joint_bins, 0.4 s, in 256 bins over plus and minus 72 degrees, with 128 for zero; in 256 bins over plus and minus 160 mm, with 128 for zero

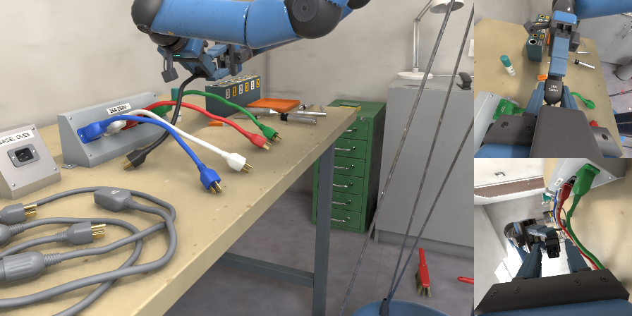R joints -7 33 38 80 -86 162, 570 65 172, -11 98 -18, 2 -18 -98, 46. L joints 9 19 77 56 -95 -87, 567 106 171, 9 -82 -57, -99 -11 0, 34. Torso joints 768. Camera -82 947 291, 52 -79 -31, -84 -55 -1

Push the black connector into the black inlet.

133 126 139 119 122 133 125 128 128 128 128 129 129 0 128
